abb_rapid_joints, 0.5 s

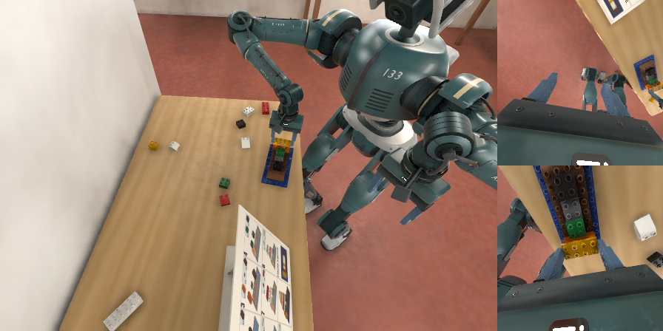R joints 96 40 -115 136 77 -72 52, 287 -132 71, 1 0 -100, 69 -72 0, 63. L joints 103 69 -74 118 108 -111 53, 357 298 304, 1 -1 -100, -1 -100 1, 82. Torso joints 325. Base. Camera 782 373 815, -34 -51 -79, -84 54 2
T_ROB_R: MoveAbsJ [95.7,40.4,-115.2,135.6,77.0,-72.0,52.5], vmax, fine, tool0;
T_ROB_R: g_MoveTo 62.8;
T_ROB_L: MoveAbsJ [103.0,68.5,-74.4,118.1,108.1,-111.2,53.2], vmax, fine, tool0;
T_ROB_L: g_MoveTo 82.5;
Set_torso [325.1];
Set_base [0.0,0.0,0.0];

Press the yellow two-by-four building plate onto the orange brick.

T_ROB_R: MoveAbsJ [94.4,40.0,-116.0,134.5,75.7,-71.5,52.2], vmax, fine, tool0;
T_ROB_R: g_MoveTo 53.1;
Set_base [0.1,0.0,0.0];
